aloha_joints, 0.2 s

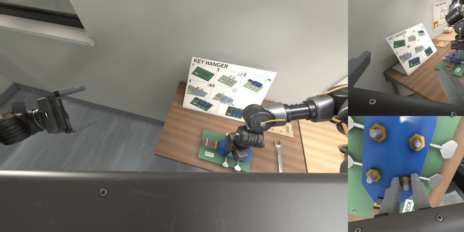R joints 68 42 -114 125 -65 -36 68, 307 -272 56, 0 0 -100, -98 -19 0, 18. L joints -30 58 23 130 -32 28 -147, 380 296 356, 47 -88 -7, -83 -41 -39, 110. Torso joints 885. Base. Camera 117 1 743, 50 0 -87, 1 -100 0
[-0.525, 1.018, 0.406, 2.264, -0.551, 0.488, -2.563, 1.00, 1.180, 0.738, -1.997, 2.189, -1.138, -0.627, 1.185, 0.16, 0.885, 0.000, 0.000, 0.000]

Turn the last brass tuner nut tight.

[-0.525, 1.019, 0.406, 2.264, -0.551, 0.488, -2.562, 1.00, 1.174, 0.739, -1.986, 2.189, -1.148, -0.628, 1.658, 0.00, 0.884, 0.000, 0.000, 0.000]
